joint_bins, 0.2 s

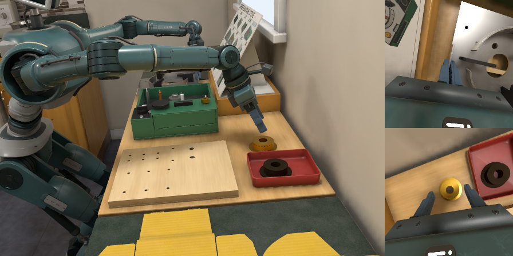R joints 107 41 -120 63 -83 58 32, 666 -364 81, 42 -7 -90, -18 -98 0, 72. L joints 92 44 -96 64 -67 82 -76, 569 277 40, -3 -34 -94, -100 7 1, 3. Torso joints 252. Base. Camera 407 -1280 506, 7 91 -41, 99 -11 -8

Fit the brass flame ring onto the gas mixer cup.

127 127 128 129 127 128 128 166 128 128 128 128 128 128 128 0 128 128 128 128
